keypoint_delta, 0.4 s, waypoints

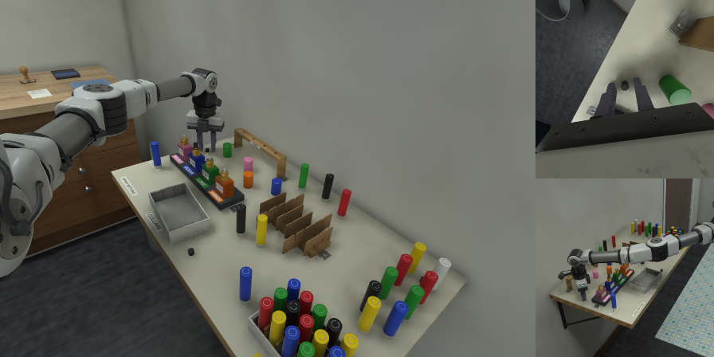R -171 505 907, 0 100 0, 100 0 -7, 31. Base. Camera 521, 4 56 83, 100 -7 0

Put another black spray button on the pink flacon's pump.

R500499500531501498470501502 B500500500
